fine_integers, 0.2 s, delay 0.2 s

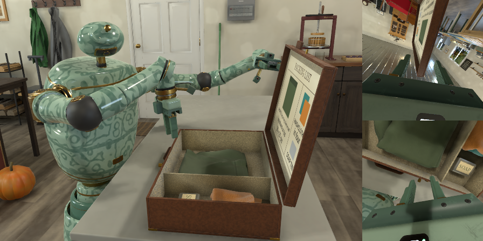R 476 -42 186, 8 4 -100, 86 -51 5, 36. L 668 398 348, 57 -82 -4, 80 57 -18, 60. Base. Camera 1054 -826 546, -54 78 -31, 83 56 -4
47589,-4201,18556,27235,15556,1375,3610,66812,39790,34751,6440,15583,-8728,6019,0,0,0

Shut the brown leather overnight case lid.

44518,-5451,17949,28668,12506,2211,3610,68901,38168,34767,6392,15526,-8631,6019,0,21,-1
